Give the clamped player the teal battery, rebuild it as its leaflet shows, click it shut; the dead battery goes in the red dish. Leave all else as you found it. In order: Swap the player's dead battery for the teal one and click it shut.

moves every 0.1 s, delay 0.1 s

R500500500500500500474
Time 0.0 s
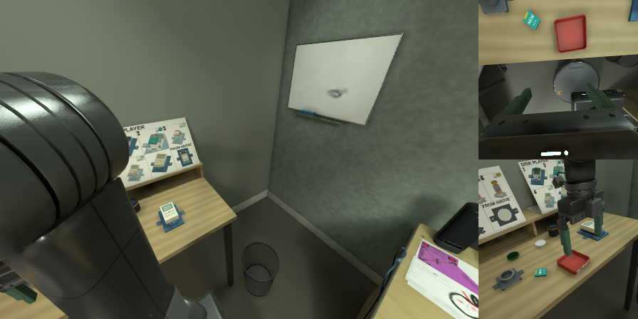C530 R387621300500600500580500560110e460513274

R502501505
R504503512
R508504523
R511505533
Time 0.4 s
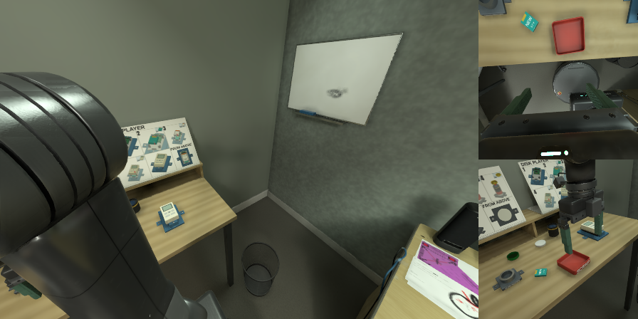C530 R388622303500600500580500560102e460513274

R513506542
R515505549501501500500
R516504553
R516503554
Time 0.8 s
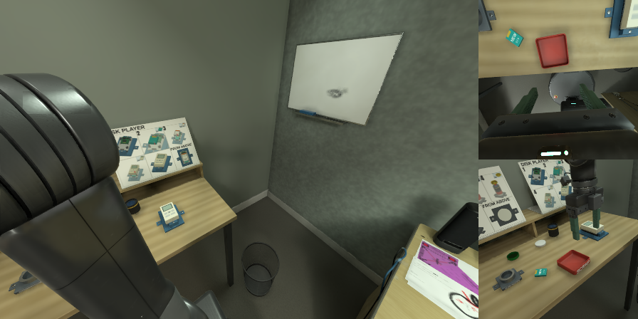C530 R394624322500600500581500559084e456513277

R516503554
R517503554
R517504554
R517505554501501500500
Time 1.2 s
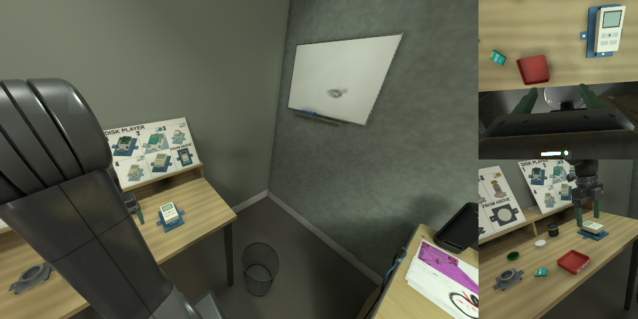C530 R400626344500600499581501559084e450515284

R516508554
R516511553
R516517551
R515522549
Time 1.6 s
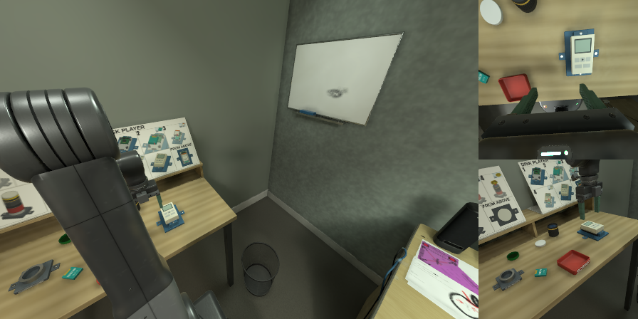C530 R407630367499600500581501559084e443518298

R513526542
R510528532
R507524521501501500500
R504518513
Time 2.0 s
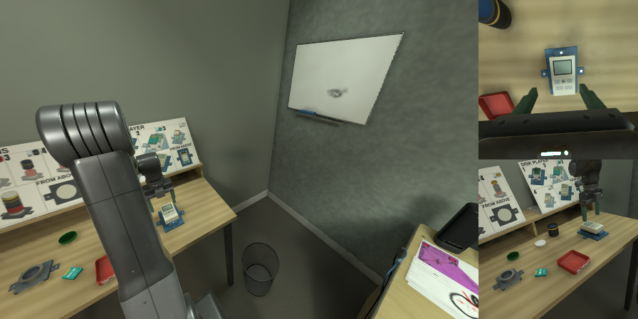C530 R412641383500600500581501558084e438524313

R502510506
hold
hold
hold
hold
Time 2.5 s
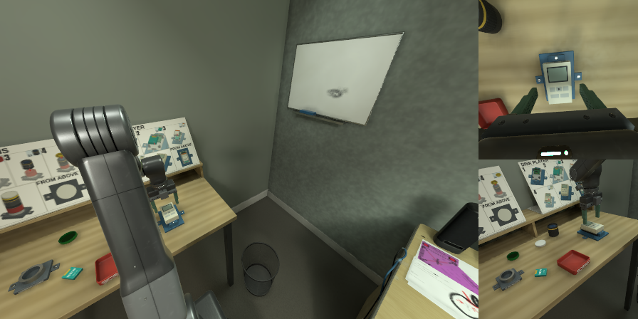C530 R413645385500600500582500558084e436527318

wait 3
R501509498500500499492
R502519498
R502523499500499500500
R501519500
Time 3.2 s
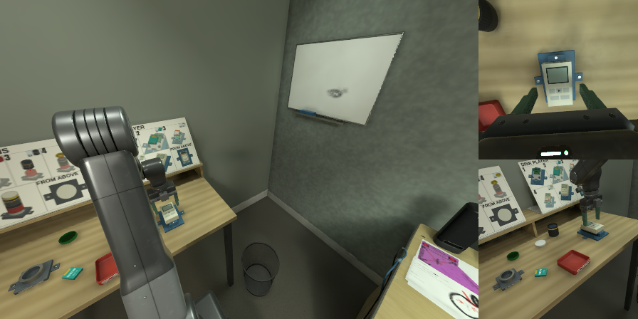C530 R413649385501600500582500558077e435528320

R500512499
R500507499
R501503499
hold
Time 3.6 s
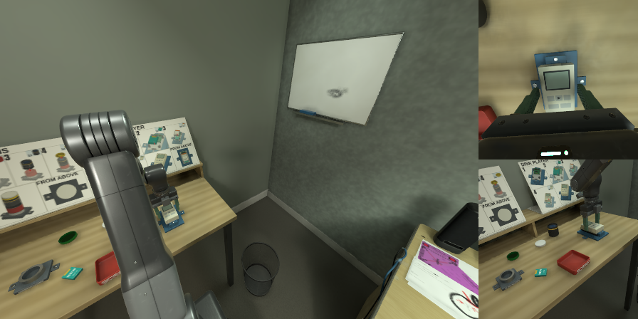C530 R413655385500600500581500559076e433531323

hold
R500499499500500500472
hold
hold
hold
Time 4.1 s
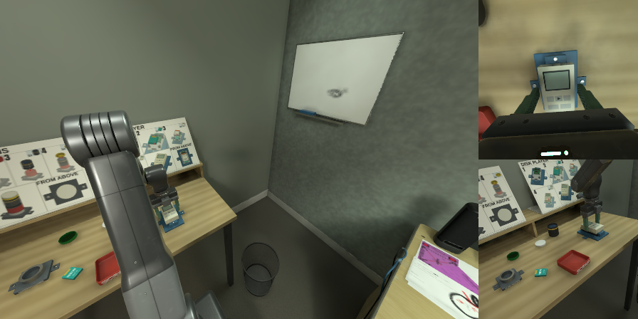C530 R413656385500600500581500559075e433531323

hold
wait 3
R500496499
R500492499
R500486499
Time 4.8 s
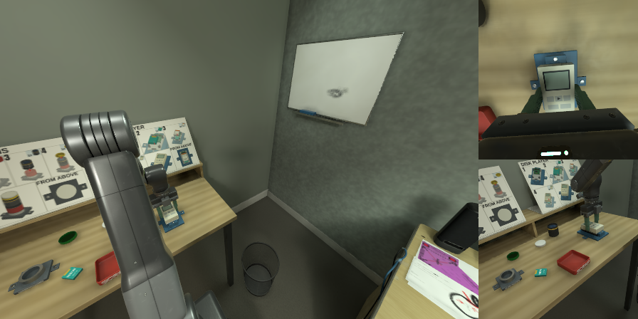C530 R413655385500600500581500559059e433531323

R502483501
R507479509
R514479518
R521486528
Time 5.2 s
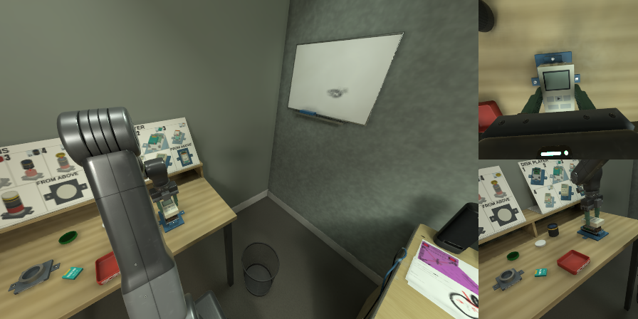C530 R415647388500600500581500559059e436528321

R526497534
R528509536
R526518533
R520523526
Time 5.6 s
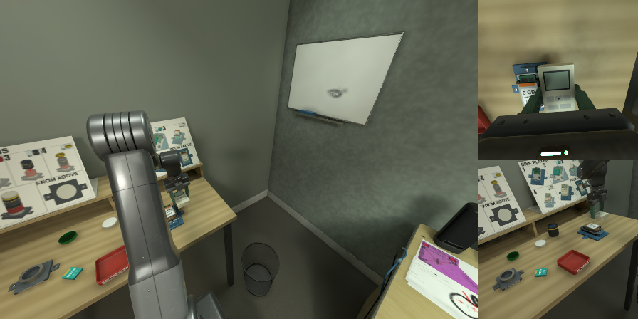C530 R426648402500600499581500559059e439532329

R514524518
R509520510
R505514504
R501507501
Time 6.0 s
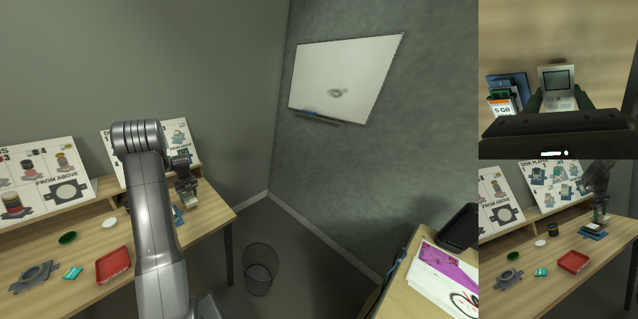C530 R431658409500600500581500559059e440539338

hold
R500499499
hold
hold
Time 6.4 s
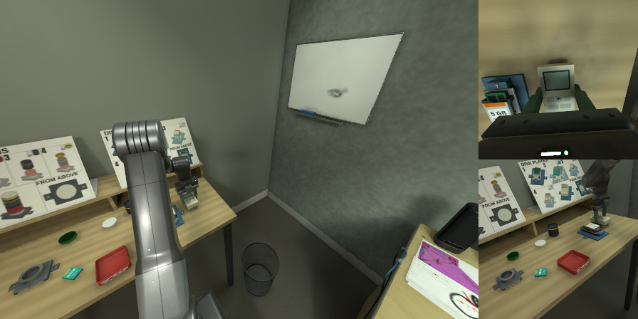C530 R431659410500600500581500559059e440540340

hold
R500506499
R499512499
R499511499
R500506499500500500513
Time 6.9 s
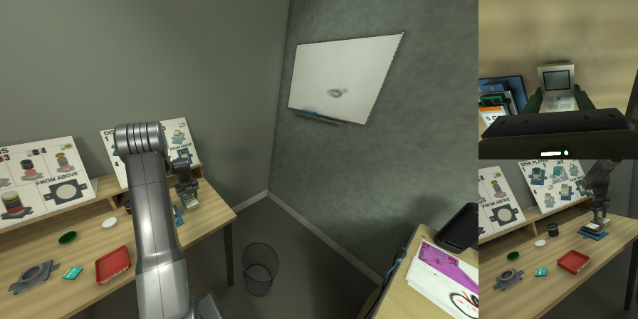C530 R431662410500600500581500559059e439541341

hold
hold
hold
hold
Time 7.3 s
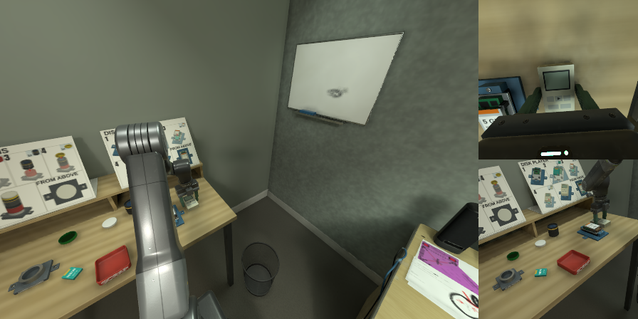C530 R431663410500600500581500559073e439542342

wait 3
R500496499
R500492499
R500487499
R499483498500500500490
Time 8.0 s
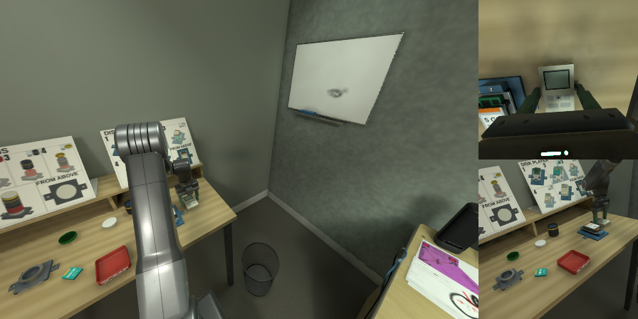C530 R431662410500600500581500559072e439541341

R496478493
R491475487
R484476477
R479481470
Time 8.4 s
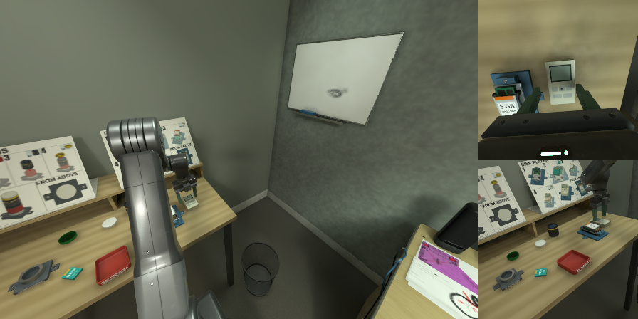C530 R429653407500600500581500559062e440536336

R475487466
R475493466
R478498469
R482501474
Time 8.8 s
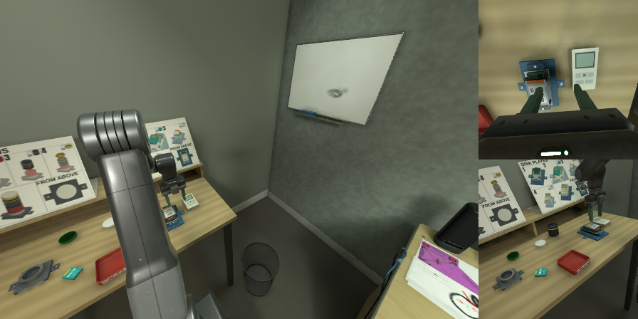C530 R419648394500600500581500559062e437530325

R487503481
R491503488
R496502493
hold
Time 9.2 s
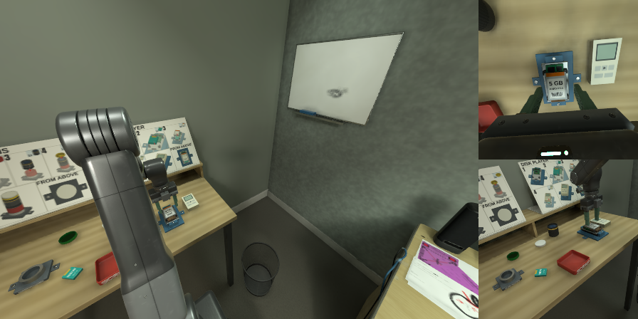C530 R413649386500600500581500559062e435528320

hold
hold
R500506500
R501512500
R501512499
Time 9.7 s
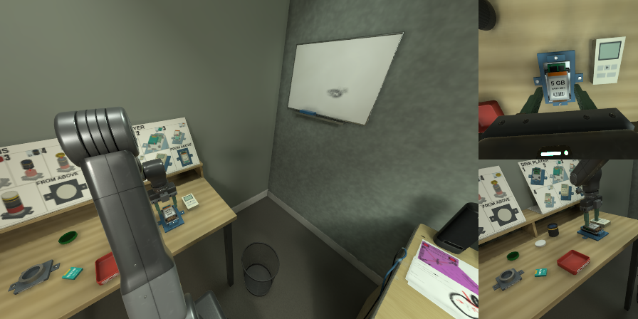C530 R413650385500600500581500559062e435529321

R501507499
R500503499
hold
hold
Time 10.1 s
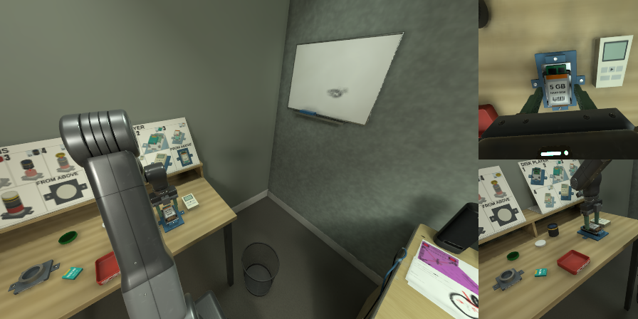C530 R413654385500600500581500559062e433530323

R500499499500500500472
hold
hold
hold
hold
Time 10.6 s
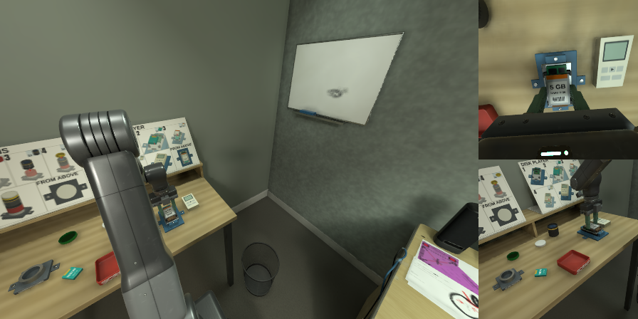C530 R413654385500600500581500559045e433530323

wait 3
R501496499
R500491498
R494488490
R487488480
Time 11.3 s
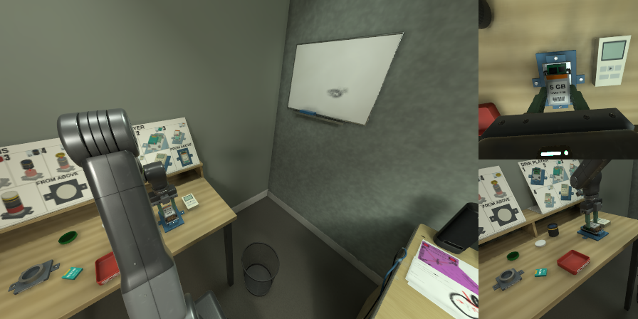C530 R413652385500600500581500558045e434529322

R479493468
R474501460
R473513458
R475521462
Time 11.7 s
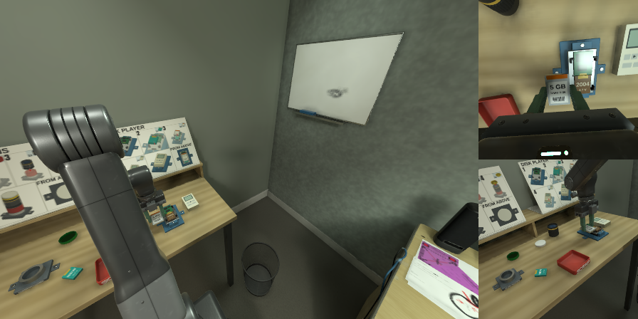C530 R403651371501600500581499559045e432526313

R483525473
R491525484
R497519493
R499511498
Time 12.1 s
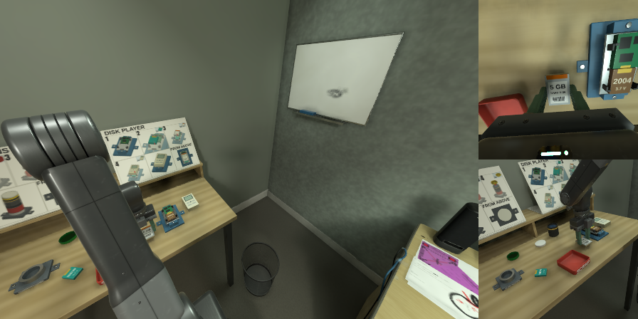C530 R397661361501600500581500559045e425528312

R500505500
R501503500
R501501499
hold
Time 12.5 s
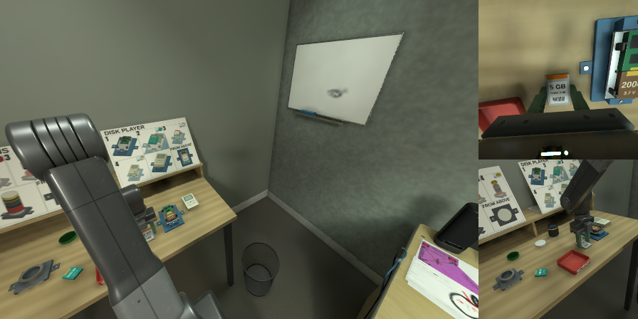C530 R397664361500600500581500559045e423530314

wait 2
R501499500500501500513
hold
R501499499500500500500
hold
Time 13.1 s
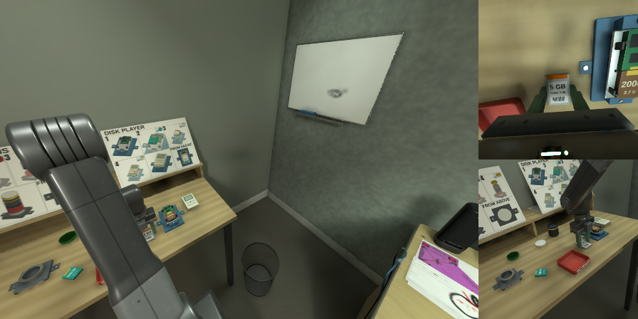C530 R397664361500600500582500558045e423530314

hold
hold
R500497500
R500492500
R502486501500500500494
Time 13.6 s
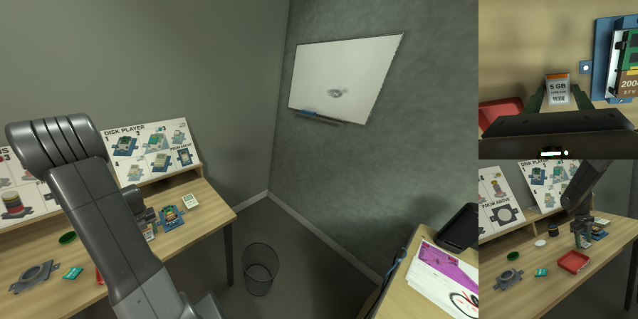C530 R397664361501600499581500558058e423530313

R505480503
R511476510
R518474519
R524478526
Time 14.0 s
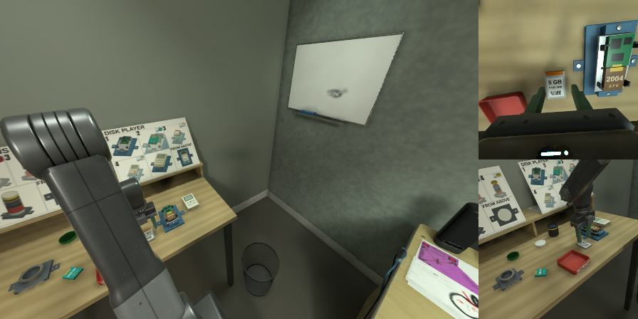C530 R399656363500600499581500558052e428527311

R527485530
R527492530
R524498527
R519502521501500500500
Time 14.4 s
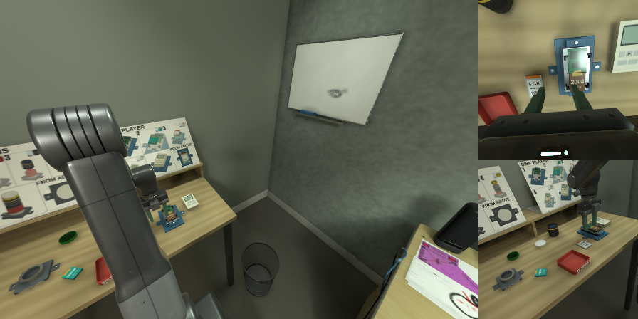C530 R409649375500600499581500558052e434526314

R513504513
R508503507
hold
hold
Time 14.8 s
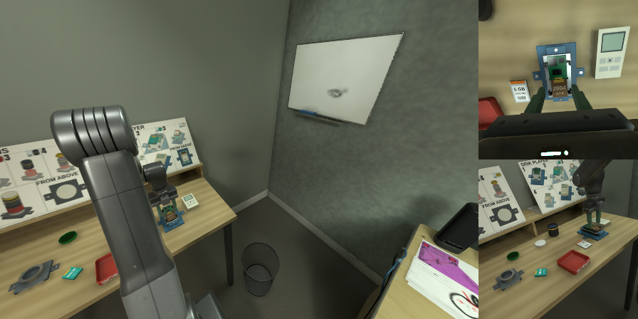C530 R415650382500600500581500558052e436527319

R500499499
hold
R500503499
R500511499
R501515499
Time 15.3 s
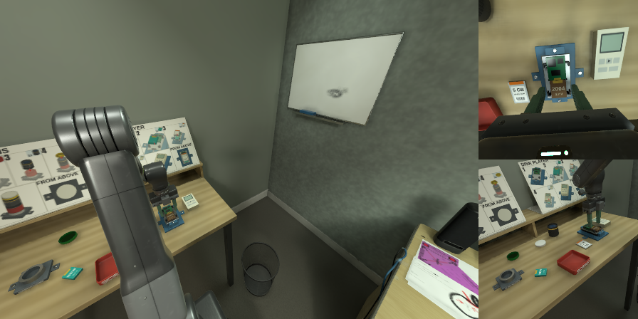C530 R415651382500600500581500558052e436528319

R501512499
R500507499
hold
hold
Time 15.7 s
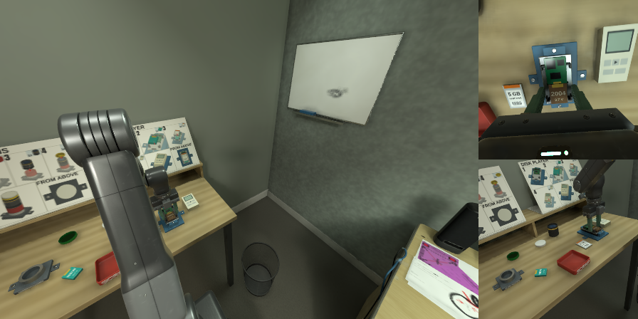C530 R415656382500600500581500558052e434530322

R501499500500500500472
hold
hold
R500499499
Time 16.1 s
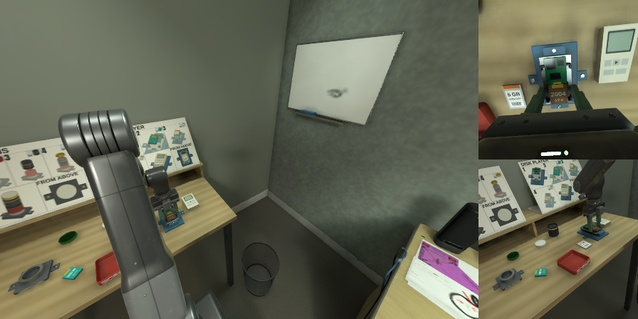C530 R415657382500600500581500558052e434530322

hold
hold
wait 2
R500496499
R500493499
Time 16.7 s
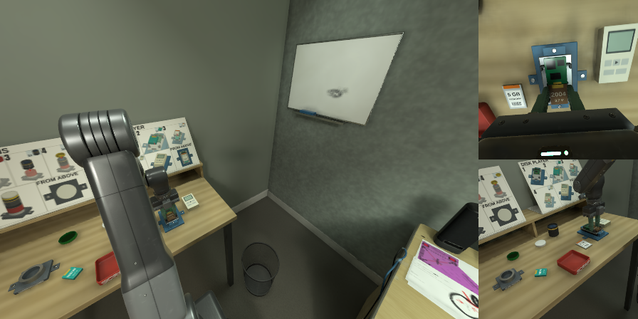C530 R415656382500600500581500558035e434530322

R500489499
R499487497
R492486488500497500500
R484486476500494500500
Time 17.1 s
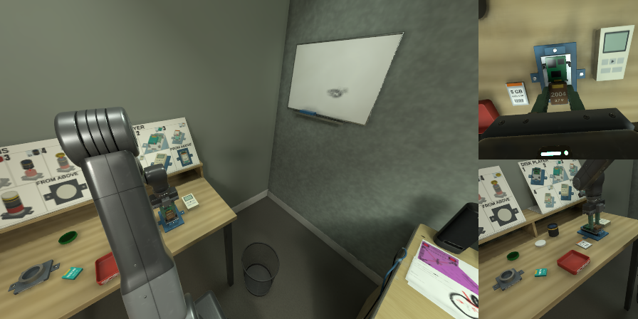C530 R415653382500600500581500558035e435528320

R475489465500491500500
R471493458500489500500
R469496456500488501500
R469498455499488501500
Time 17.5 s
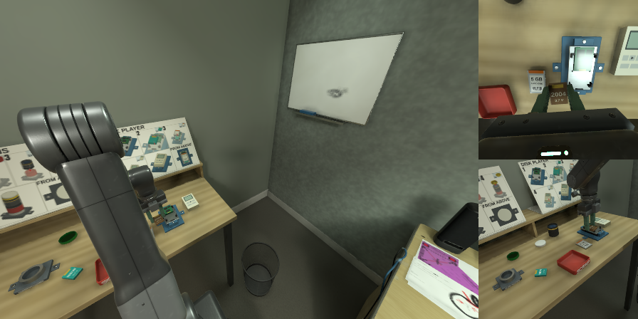C530 R406648369501600500574499568035e434524310

R469501455499488500500
R469504455500488500500
R469506456500488501500
R470508458499488501500
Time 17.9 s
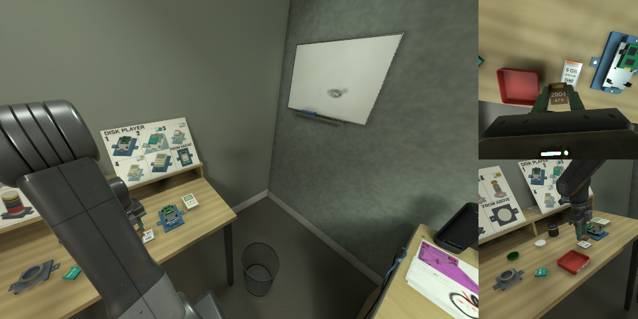C530 R392649350501600500560499580035e430522300

R474511463499488500500
R479512469499488500500
R485511479500490501500
R491509487500492501500
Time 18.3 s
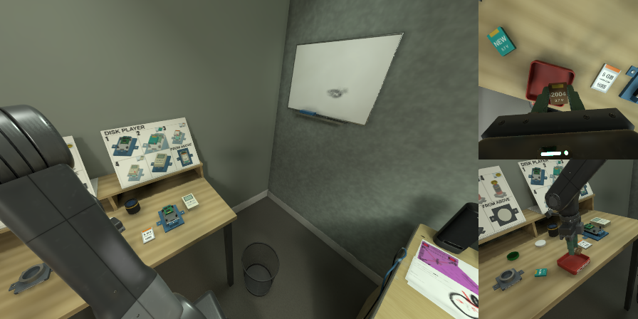C530 R381653334501600500545500589035e424523294

R497505494
hold
R501500500
hold
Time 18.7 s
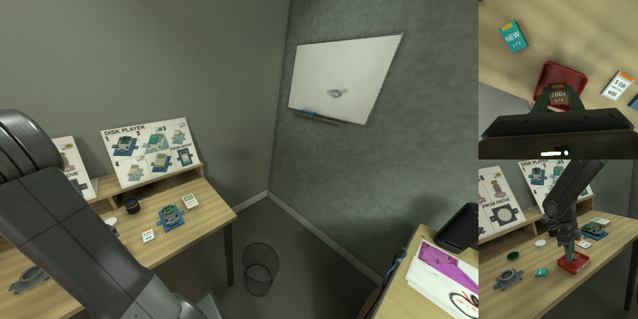C530 R379656331500600500539500592035e422524293

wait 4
R501499500500499500500
hold
hold
R501507500
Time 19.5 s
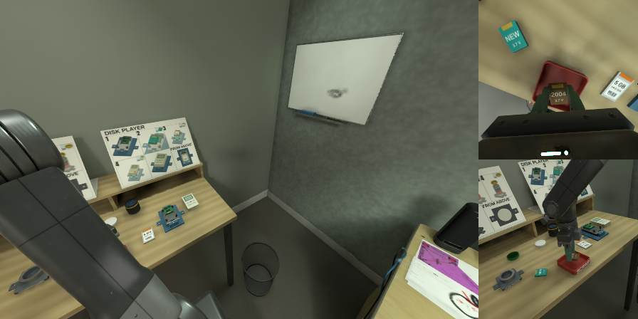C530 R379656331500600500538500592035e421524293

R501514500499500500500
R501516500
R501512500
R501508499
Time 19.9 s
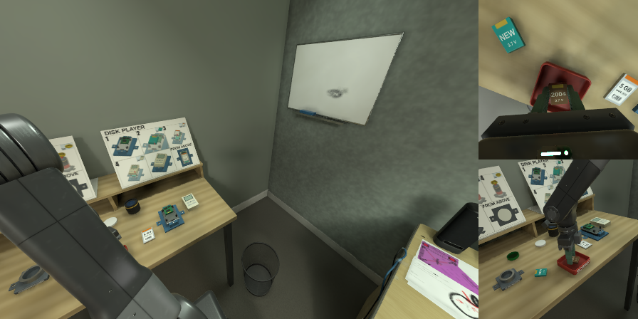C530 R379661331500600499538501592035e418526295

R501504499500500500513
R501501500
R501500500
hold
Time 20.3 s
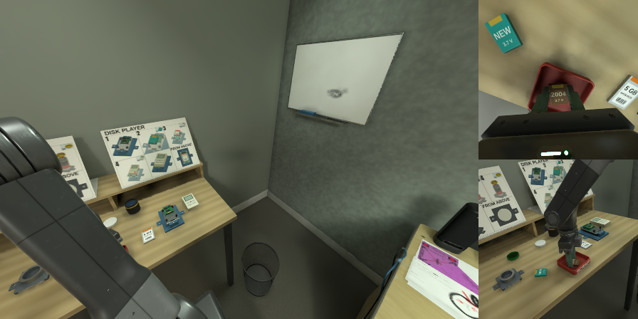C530 R379663331500600499538501592038e416527296

hold
hold
R501496500
R501491500
R501486500
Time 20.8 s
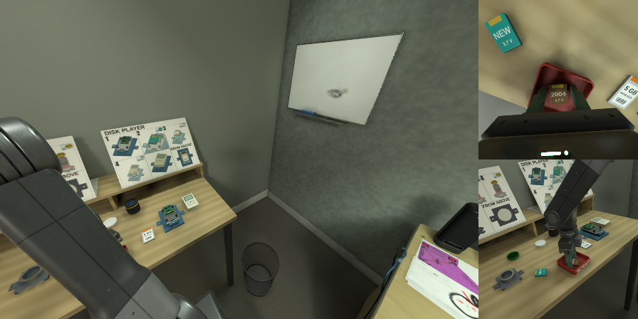C530 R379663331500600499538501592048e416527296

R499482499500500500504
R488482497500498500500
R475483494501495500500
R464488492501492500500
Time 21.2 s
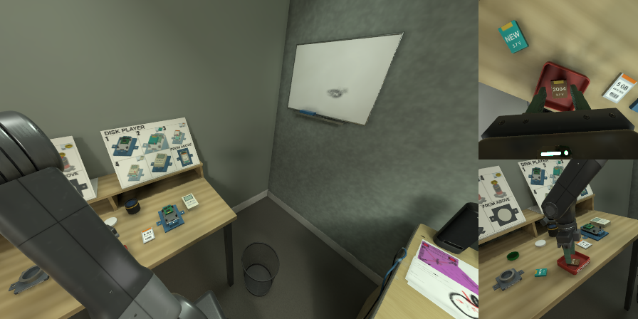C530 R377656330500600499537501593048e420525294

R458494491500491500500
R456500490500491500500
R458505490500490501500
R463508491500490501500
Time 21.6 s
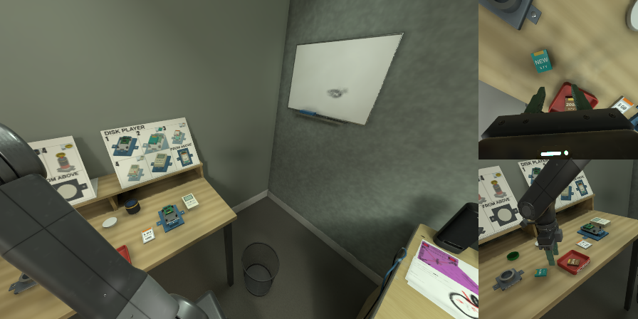C530 R360653327501600500525500597052e413528291

R471510493500491501500
R480510495500492501500
R489508497500494501500
R496505499500496500500
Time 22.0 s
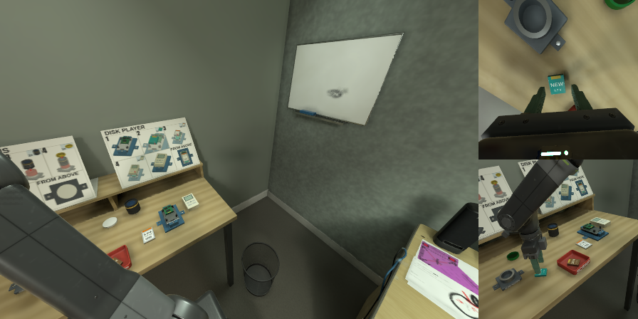C530 R347657324500600500512500599052e404534291

R499501500
hold
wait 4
R502498500
hold
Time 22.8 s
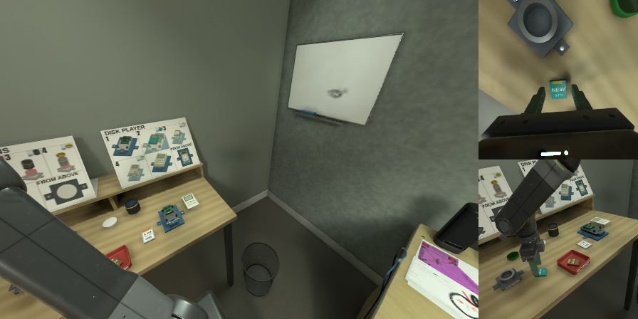C530 R345659324500600500508500600052e402535291

hold
hold
R502507499
R502513499
R502513500500501500500
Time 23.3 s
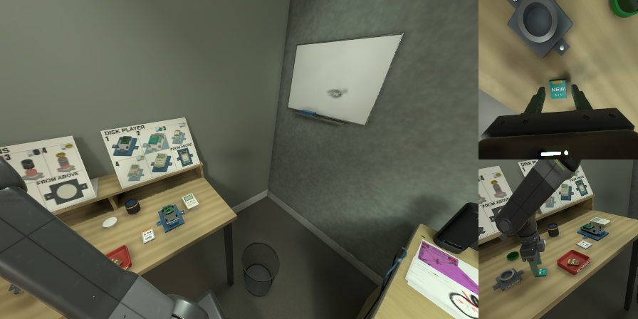C530 R345660324500600500508500600052e402535291

R501508500
R501504500
hold
hold
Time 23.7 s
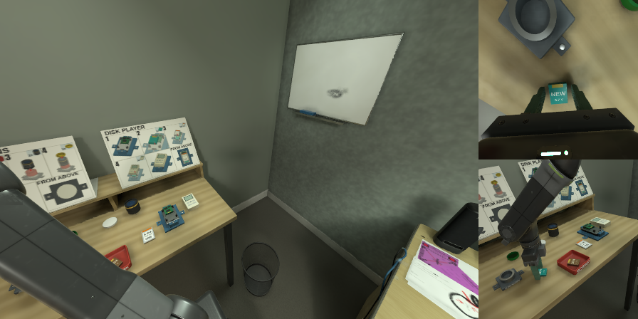C530 R345664323500600500509500600052e399537292

R502499500500500501472
hold
hold
hold
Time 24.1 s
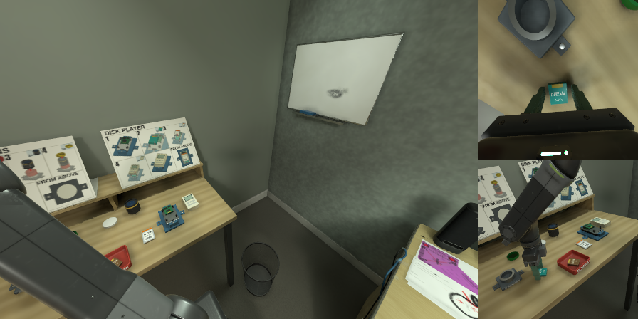C530 R346664324500600500509500600052e400537292

hold
hold
hold
hold
R501496500
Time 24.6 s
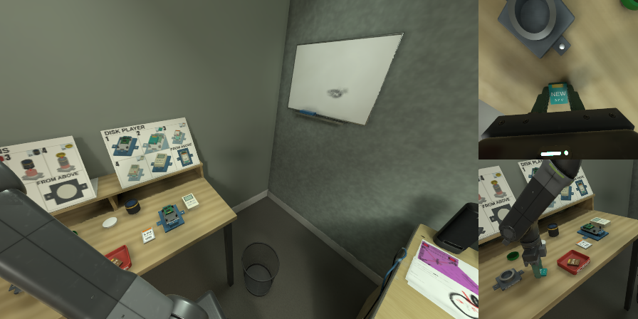C530 R346664324500600500509500600035e400537292

R502492500
R506485504500503500500
R512480509500506500500
R521477516500509500500
